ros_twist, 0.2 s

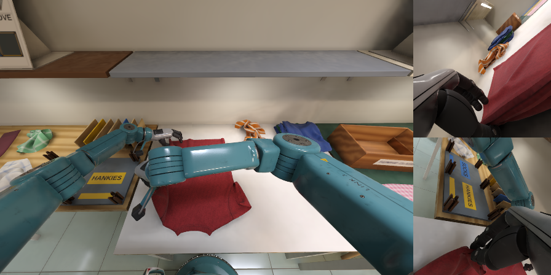R 357 167 914, 0 0 -100, 61 79 0, 0, tips 15 41 124, 23 52 126, 5 40 122. L 632 157 809, 20 -39 -90, -35 83 -43, 38, tips 16 -19 125, 21 -73 125, 4 -72 126. Base. Head 0 46. Camera 159 0 1339, 70 0 -72, 0 -100 0

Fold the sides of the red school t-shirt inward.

right_twist: {linear: {x: 0.000, y: 0.000, z: 0.000}, angular: {x: 0.00, y: 0.00, z: 0.00}}
right_gripper: {position: 0.000}
right_thumb: {thumb_x: 0.000, thumb_y: 0.000, thumb_z: 0.000}
right_index: {index_x: 0.000, index_y: 0.000, index_z: 0.000}
right_middle: {middle_x: 0.000, middle_y: 0.000, middle_z: 0.000}
left_twist: {linear: {x: 0.002, y: 0.010, z: -0.004}, angular: {x: 0.12, y: 0.04, z: 0.00}}
left_gripper: {position: 0.030}
left_thumb: {thumb_x: 0.000, thumb_y: -0.016, thumb_z: 0.000}
left_index: {index_x: 0.000, index_y: 0.017, index_z: 0.000}
left_middle: {middle_x: 0.000, middle_y: 0.021, middle_z: 0.000}
cmd_vel: {linear: {x: 0.000, y: 0.000}, angular: {z: 0.00}}
head: {pan: 0.00, tilt: 0.00}
